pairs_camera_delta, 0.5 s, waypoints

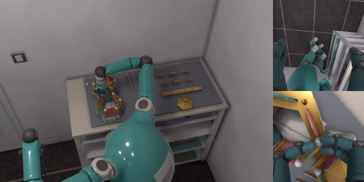R -235 32 2030, -3 65 76, -83 -43 34, 6, tips 0 -12 126, 12 10 127, -12 10 127. L -492 358 1523, -1 65 76, -27 -73 63, 126, tips 0 75 145, 12 -74 147, -12 -74 147. Base. Camera 1682, 1 -65 -76

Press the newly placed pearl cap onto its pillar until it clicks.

R: position x=+1 y=+1 z=+3 rotation rx=-0.2 ry=+0.7 rz=-0.6 grip=-4 thumb thumb_x=+0 thumb_y=+2 thumb_z=+2 index index_x=+0 index_y=-1 index_z=+2 middle middle_x=+0 middle_y=-1 middle_z=+2 | L: position x=-1 y=-2 z=+0 rotation rx=+0.0 ry=+0.0 rz=+0.0 | base forward=+0 left=+0 turn_left=+0.0
